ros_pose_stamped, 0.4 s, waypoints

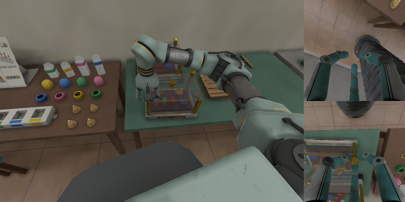R 461 -140 172, 0 0 -100, 72 70 0, 19, tips 0 -17 146, 16 7 146, -14 10 147. L 299 344 272, 0 0 -100, 67 -74 0, 34, tips 0 25 146, 21 -13 147, -22 -13 147. Base. Camera 93 -25 637, 58 -21 -79, -34 -94 0
right_pose: {position: {x: 0.4607, y: -0.1399, z: 0.1715}, orientation: {x: 0.389, y: 0.921, z: 0.000, w: 0.000}}
right_gripper: {position: 0.0185}
right_thumb: {thumb_x: 0.0000, thumb_y: -0.0173, thumb_z: 0.1462}
right_index: {index_x: 0.0157, index_y: 0.0069, index_z: 0.1464}
right_middle: {middle_x: -0.0145, middle_y: 0.0096, middle_z: 0.1467}
left_pose: {position: {x: 0.2985, y: 0.3444, z: 0.2725}, orientation: {x: 0.933, y: 0.361, z: 0.000, w: 0.001}}
left_gripper: {position: 0.0342}
left_thumb: {thumb_x: 0.0000, thumb_y: 0.0252, thumb_z: 0.1463}
left_index: {index_x: 0.0215, index_y: -0.0126, index_z: 0.1468}
left_middle: {middle_x: -0.0218, middle_y: -0.0129, middle_z: 0.1467}
base: {forward: 0.0000, left: 0.0000, turn_left: 0.000}

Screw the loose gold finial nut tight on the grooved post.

right_pose: {position: {x: 0.4605, y: -0.1391, z: 0.1718}, orientation: {x: 0.421, y: 0.907, z: -0.001, w: 0.000}}
right_gripper: {position: 0.0035}
right_thumb: {thumb_x: 0.0000, thumb_y: -0.0021, thumb_z: 0.1390}
right_index: {index_x: -0.0077, index_y: 0.0014, index_z: 0.1334}
right_middle: {middle_x: 0.0036, middle_y: -0.0063, middle_z: 0.1337}
left_pose: {position: {x: 0.2987, y: 0.3445, z: 0.2725}, orientation: {x: 0.933, y: 0.361, z: 0.000, w: 0.001}}
left_thumb: {thumb_x: 0.0000, thumb_y: 0.0253, thumb_z: 0.1462}
left_index: {index_x: 0.0214, index_y: -0.0126, index_z: 0.1469}
left_middle: {middle_x: -0.0217, middle_y: -0.0129, middle_z: 0.1467}
base: {forward: 0.0001, left: 0.0002, turn_left: 0.000}
